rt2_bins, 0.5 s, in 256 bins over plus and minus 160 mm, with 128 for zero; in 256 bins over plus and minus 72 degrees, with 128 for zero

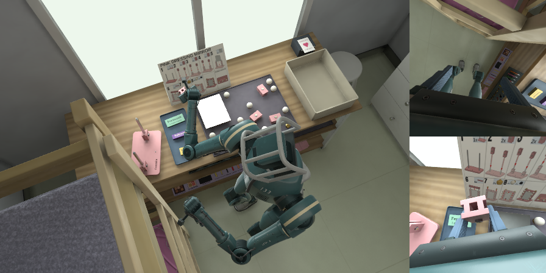R 106 -689 229, -1 -60 -80, -99 -9 8, 43. L 411 -66 223, 0 0 -100, 0 -100 0, 110. Base. Camera 452 250 1800, -17 -37 -91, -84 53 -6

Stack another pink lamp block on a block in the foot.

0 220 125 171 117 116 158 177 128 128 128 128 128 128 0 128 128 128
